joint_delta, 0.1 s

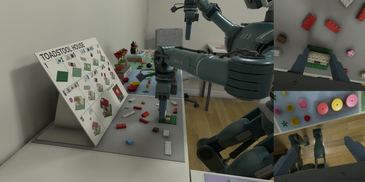R joints 134 53 -96 116 -53 104 -114, 329 -208 258, 0 0 -100, 0 -100 0, 110. L joints 91 60 -92 116 90 -89 55, 407 252 30, 0 -1 -100, -1 -100 1, 47. Torso joints 249. Base. Camera 367 942 363, 18 -92 -35, -98 -20 1

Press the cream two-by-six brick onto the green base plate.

L491505496506486512502490 B500500500
